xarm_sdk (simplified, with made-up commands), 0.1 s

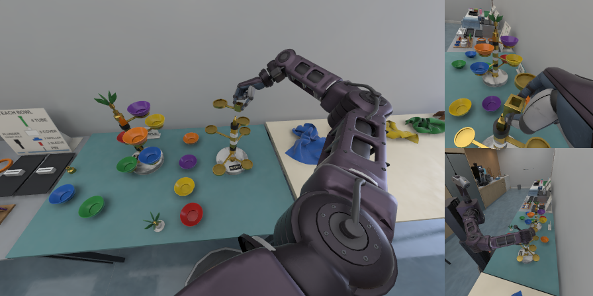R 473 -383 339, -17 51 -84, 91 41 6, 9, tips 14 25 104, 13 54 105, 5 37 53, -9 36 47, -18 35 43. Base. Head -36 49. Camera 115 -49 662, 53 -38 -76, -58 -81 0
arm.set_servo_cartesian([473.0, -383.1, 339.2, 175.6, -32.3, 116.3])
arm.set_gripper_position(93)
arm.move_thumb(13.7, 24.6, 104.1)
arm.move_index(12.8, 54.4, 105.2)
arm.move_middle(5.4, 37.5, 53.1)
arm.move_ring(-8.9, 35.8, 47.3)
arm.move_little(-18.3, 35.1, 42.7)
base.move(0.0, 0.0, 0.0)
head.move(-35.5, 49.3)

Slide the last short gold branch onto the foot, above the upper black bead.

arm.set_servo_cartesian([477.8, -385.9, 333.5, 175.3, -32.0, 115.4])
arm.set_gripper_position(0)
arm.move_thumb(15.9, 57.5, 88.1)
arm.move_index(19.6, 20.3, 86.4)
arm.move_middle(5.4, 37.5, 53.0)
arm.move_ring(-9.1, 36.0, 47.2)
arm.move_little(-18.0, 35.1, 42.6)
head.move(-35.4, 49.3)
